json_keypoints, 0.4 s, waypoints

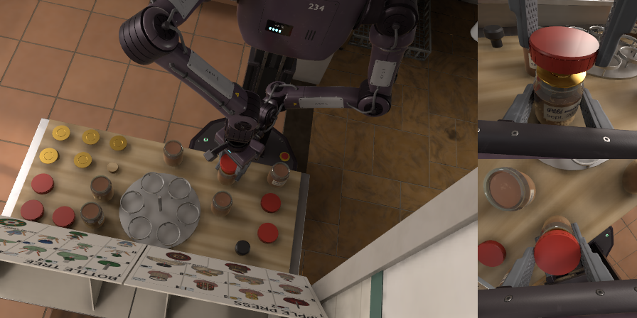R 363 -76 1001, 0 0 -100, -60 -80 0, 58. L 361 -75 927, 88 -33 -34, -35 -94 0, 57. Base. Camera 953 -112 2227, -44 4 -90, -17 98 13
{"right": {"points": [362.8, -75.7, 1120.6, 386.4, -44.5, 1000.6, 339.3, -106.6, 1000.5]}, "left": {"points": [255.1, -35.4, 968.1, 347.4, -110.8, 926.9, 374.2, -38.3, 926.9]}, "base": [0.0, 0.0, 0.000]}

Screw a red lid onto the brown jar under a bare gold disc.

{"right": {"points": [364.2, -75.0, 1096.5, 384.5, -49.3, 976.5, 343.7, -100.4, 976.4]}, "left": {"points": [255.0, -35.2, 968.0, 349.7, -104.4, 927.2, 371.9, -44.3, 927.1]}, "base": [0.1, 0.0, 0.000]}
